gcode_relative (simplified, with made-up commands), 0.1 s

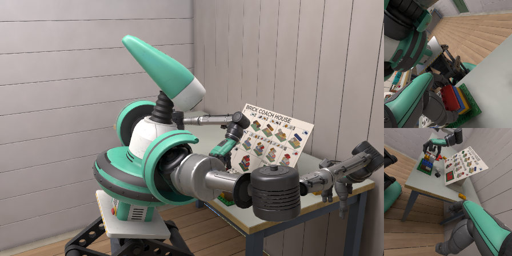R 523 -309 893, 0 1 -100, 27 96 0, 77, tips 15 1 124, 24 93 125, 6 92 125, -10 40 66, -22 39 59. L 370 146 835, 1 -16 -99, 99 12 -1, 58, tips 15 -10 124, 24 -83 125, 6 -83 125, -10 -43 56, -22 -42 51. Base. Camera -194 -1045 1426, 34 89 -30, 93 -36 -1

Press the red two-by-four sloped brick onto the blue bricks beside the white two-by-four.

T1 G91 G1 X0.0 Y0.0 Z0.0 A0.0 B0.0 C0.0 S77.0
T2 G91 G1 X0.8 Y0.7 Z-1.8 A-0.3 B-0.3 C0.0 S42.6
